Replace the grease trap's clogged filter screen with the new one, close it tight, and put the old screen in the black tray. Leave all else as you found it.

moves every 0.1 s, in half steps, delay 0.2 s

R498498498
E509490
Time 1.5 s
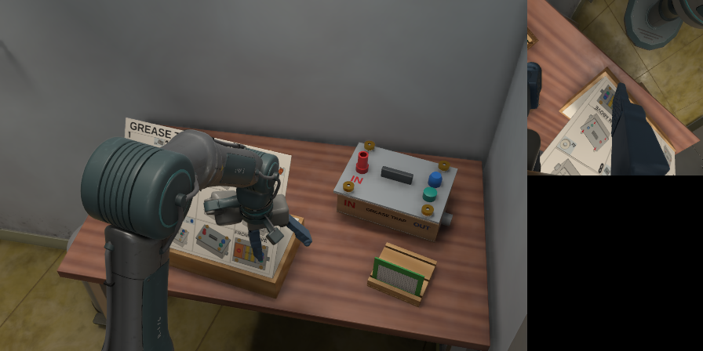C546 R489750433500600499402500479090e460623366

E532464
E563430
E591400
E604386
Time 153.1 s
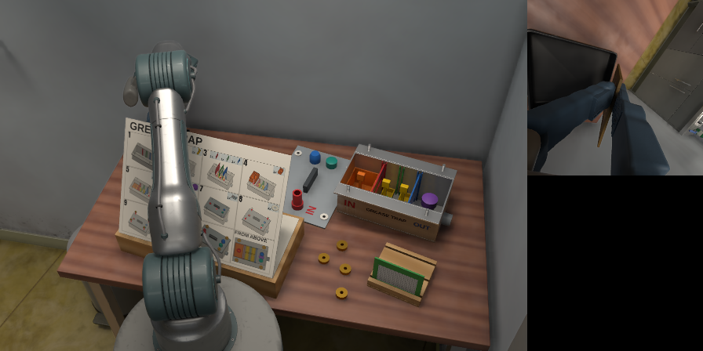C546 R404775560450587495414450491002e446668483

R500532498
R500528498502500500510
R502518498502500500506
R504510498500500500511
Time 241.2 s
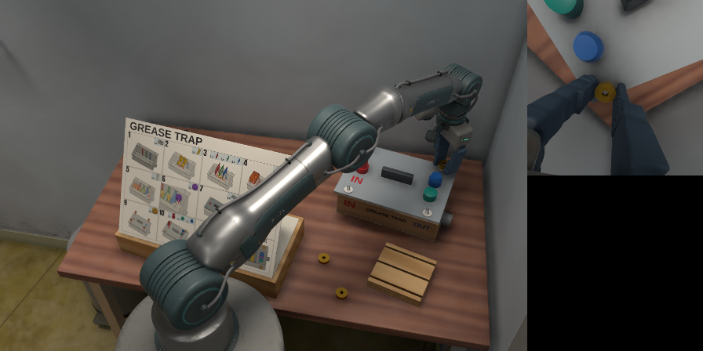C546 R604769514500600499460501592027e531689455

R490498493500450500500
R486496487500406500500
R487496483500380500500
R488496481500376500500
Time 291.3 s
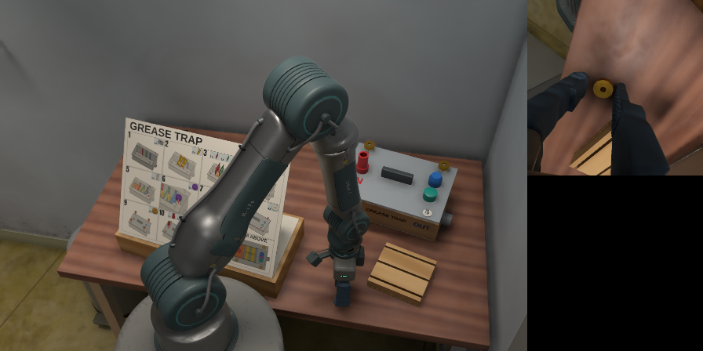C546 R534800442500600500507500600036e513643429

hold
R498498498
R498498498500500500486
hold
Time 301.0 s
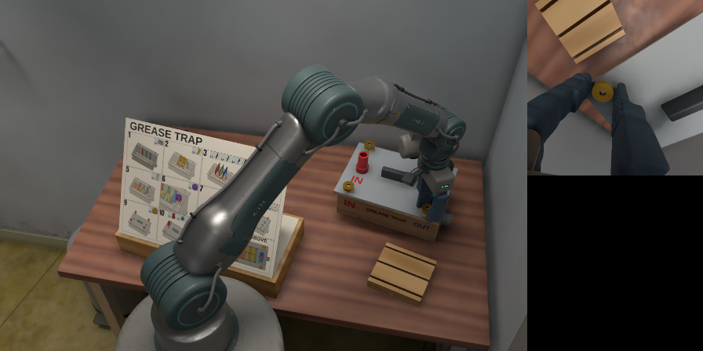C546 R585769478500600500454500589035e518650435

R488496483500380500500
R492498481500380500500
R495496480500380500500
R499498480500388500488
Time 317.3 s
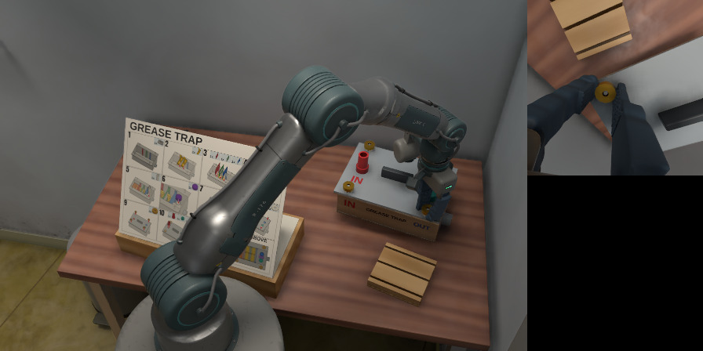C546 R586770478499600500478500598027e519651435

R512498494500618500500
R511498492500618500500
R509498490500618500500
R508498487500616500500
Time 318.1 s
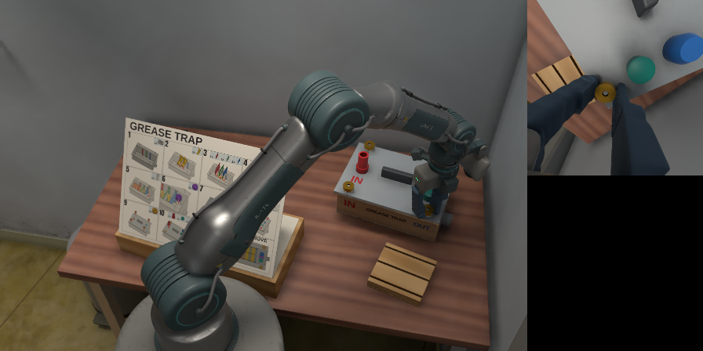C546 R590770475500600500600500508027e521653434

R498498494500536500500
R498498494500532500500
R499498494500532500500
R499498494500532500500
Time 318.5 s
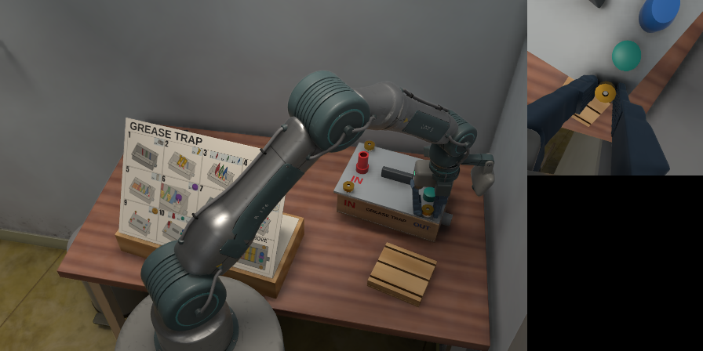C546 R590770474500600500598500481027e521652433

R499498494500532500500
R498498494500532500500
R498498494500522500500
hold
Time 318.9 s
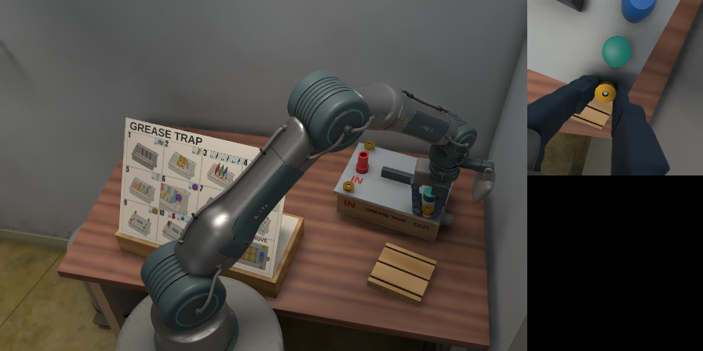C546 R590770473500600500593500463027e521652433

hold
R499498498500502500510
R499498498500502500509
hold
hold
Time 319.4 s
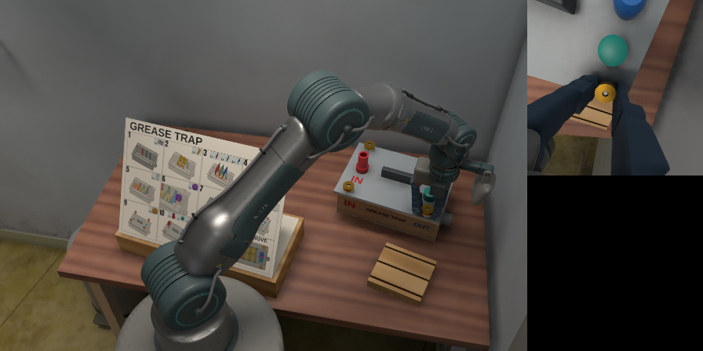C546 R590770473500600500592500460036e521652433

R497494497
R500484496
R502468495
R503442497
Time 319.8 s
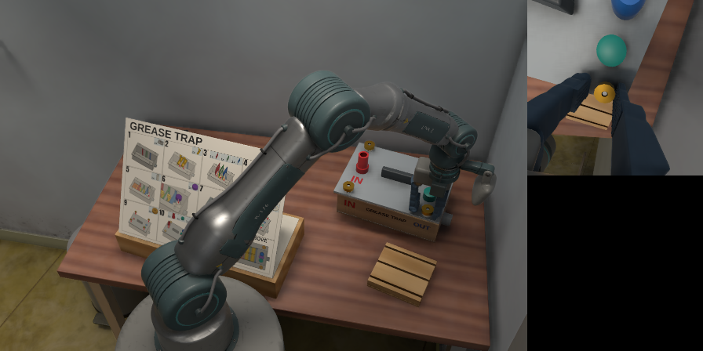C546 R590769473500600500591500459036e521652433

R498418496500500500514
R498402496
R498400496
R499418498
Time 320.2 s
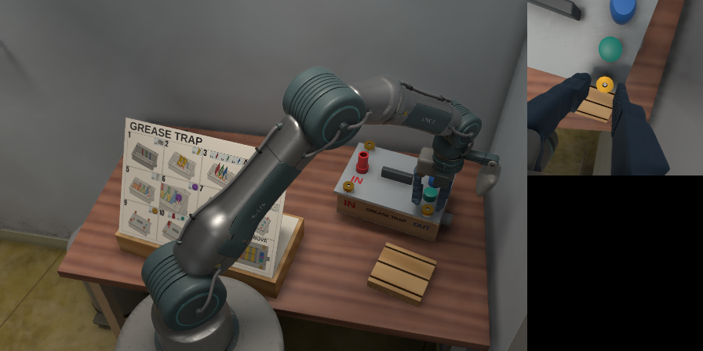C546 R591755472500600500591500459050e517646430

R497442499
R497470499
hold
R498496496
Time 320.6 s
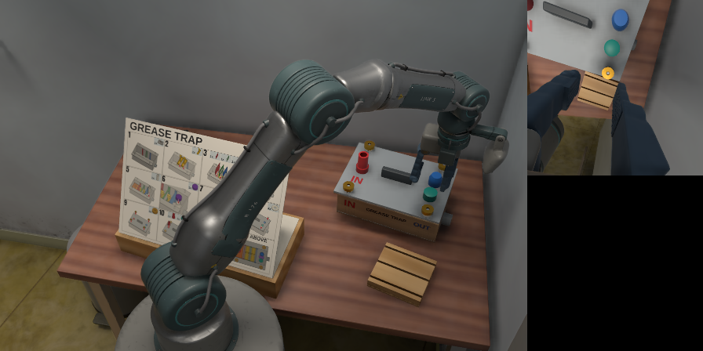C546 R591743473500600500591500459050e514643428

hold
hold
hold
hold
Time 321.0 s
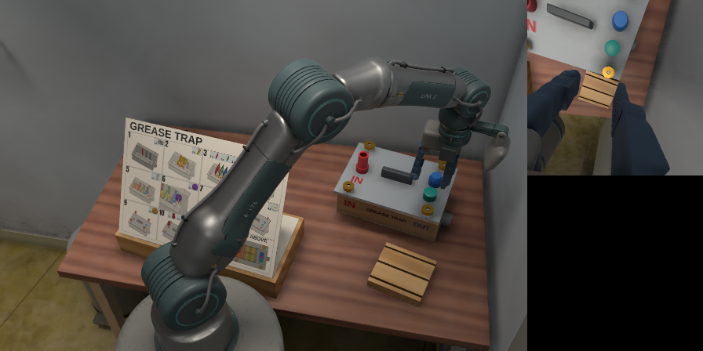C546 R591742473500600500591500459050e514643428

hold
hold
hold
hold
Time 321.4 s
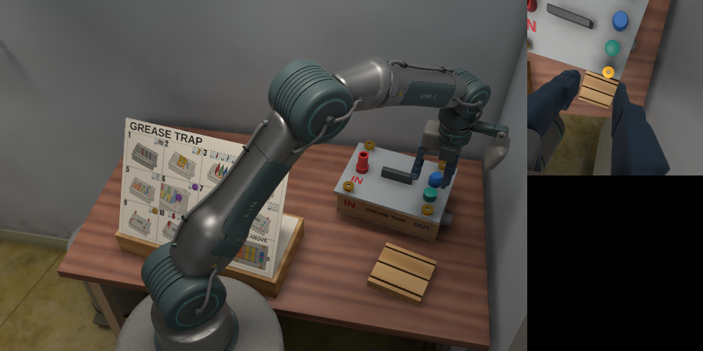C546 R591742473500600500591500459050e514643428

done
